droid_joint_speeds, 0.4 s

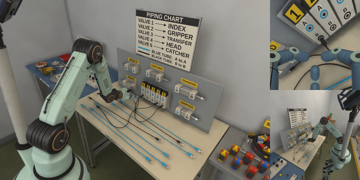R joints -19 37 120 -155 51 -28, 600 137 102, 91 -2 -42, -40 -30 -86, 25, tips 0 -20 133, 18 11 133, -18 10 133. Torso joints 289. Base. Camera -125 -561 799, 61 58 -55, 69 -72 0

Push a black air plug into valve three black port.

[-0.19, -0.26, 0.02, 0.26, -0.70, -0.69, 0.83, 0.000, 0.000, 0.000, 0.000, 0.000, 0.000, 0.000, 0.000, 0.000, 0.000, 0.000, 0.000, 0.000]
